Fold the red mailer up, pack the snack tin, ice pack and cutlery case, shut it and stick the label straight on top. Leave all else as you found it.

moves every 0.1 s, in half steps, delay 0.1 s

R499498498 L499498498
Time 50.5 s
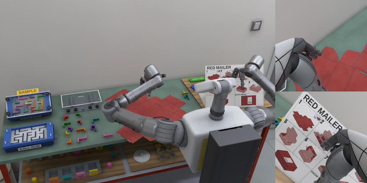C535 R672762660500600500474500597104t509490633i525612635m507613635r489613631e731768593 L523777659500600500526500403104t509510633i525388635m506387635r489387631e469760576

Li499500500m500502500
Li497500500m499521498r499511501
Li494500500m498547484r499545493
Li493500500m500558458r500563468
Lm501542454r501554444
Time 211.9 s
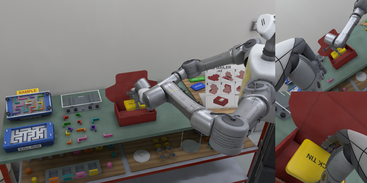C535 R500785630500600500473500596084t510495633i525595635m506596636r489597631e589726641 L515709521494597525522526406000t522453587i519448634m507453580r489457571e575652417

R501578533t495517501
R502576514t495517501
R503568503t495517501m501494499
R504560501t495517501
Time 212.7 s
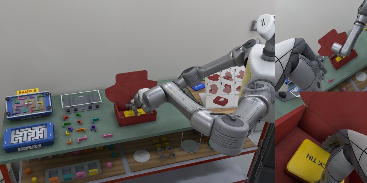C535 R500812635501600500474500597084t510495633i525595635m507596635r489597631e590733630 L515709521494597525522526406000t522453587i519448634m507453580r489457571e575653417

Rt498505501i500497500m500498500r500499500
Rt500500499i500501500m500501500r500501500
Rt500500499
Rt500499500i500501500m500501500r500501500
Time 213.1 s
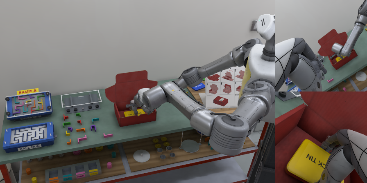C535 R500812635500600500474500597087t509493633i525596635m507597635r489597631e590733629 L515709522494597525522526406000t522453587i519448634m507453580r489457571e575653417

Ri500501500m500501500r500501500
Rt500498501i500503500m500503500r500503500
Rt499496500i500508500m500508500r500508500
Rt499495499i499509501m500512500r500512500
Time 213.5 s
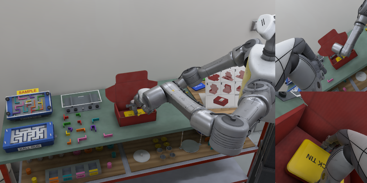C535 R500812635500600500474500597092t509491633i525599635m507599635r489600631e590733629 L515709521494597525522526406000t522453587i519448634m507453580r489457571e575653417

Rt500497499i500510500m499510500
Rt500499500m499505500r499505500
Rt500502501
hold
Rt500503501
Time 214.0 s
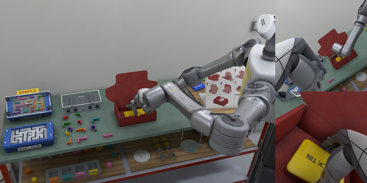C535 R500812635500600500474500597104t509488633i525610635m506610635r488611631e590733629 L515709522494597525522526406000t522453587i519448634m507453580r489457571e575653417

Rt500503501
hold
hold
hold
hold
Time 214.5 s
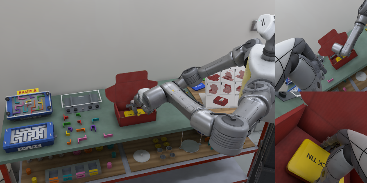C535 R500812635500600500474500597102t509491634i525610635m506610635r488611631e590733629 L515709521494597525522526406000t522453587i519448634m507453580r489457571e575653417

R504498501
R506496500
hold
R504498501
hold
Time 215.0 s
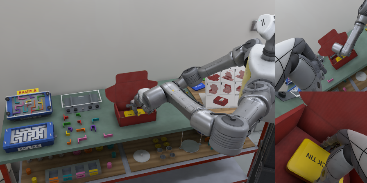C535 R500812635500600500474500597102t509492634i525610635m506610635r488611631e590733630 L515709522494597525522526406000t522453587i519448634m507453580r489457571e575653417

hold
R504464501
R504428501e498476544
R505404496e496466549
R508394491498498501500
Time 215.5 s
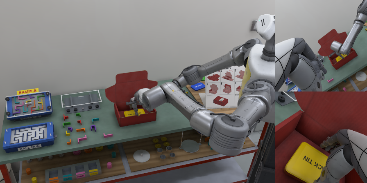C535 R500805635500600500474500597102t509492634i525610635m506610635r488611631e590731635 L515709521494597525522526406000t522453587i519448634m507453580r489457571e575653417

R520392482498490501500
R531398478499480498500i500499500m500499500r500498500
R542404486499472498500t501503500i500495500m500495500r500495500e521472565
R548408499499464498500r500495500e528468575
